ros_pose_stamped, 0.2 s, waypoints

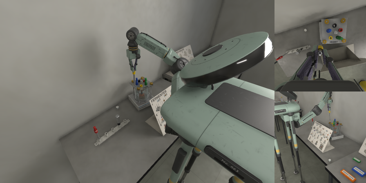R 693 -99 413, 6 -1 -100, -25 -97 -1, 13. Base. Camera 19 437 862, 61 -50 -61, -66 -75 -4
pose: {position: {x: 0.6926, y: -0.0993, z: 0.4125}, orientation: {x: 0.992, y: -0.126, z: 0.030, w: 0.001}}
gripper: {position: 0.0131}
base: {forward: 0.0000, left: 0.0000, turn_left: 0.000}

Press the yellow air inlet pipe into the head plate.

pose: {position: {x: 0.6944, y: -0.1475, z: 0.4075}, orientation: {x: 0.994, y: -0.104, z: 0.028, w: 0.006}}
gripper: {position: 0.0004}
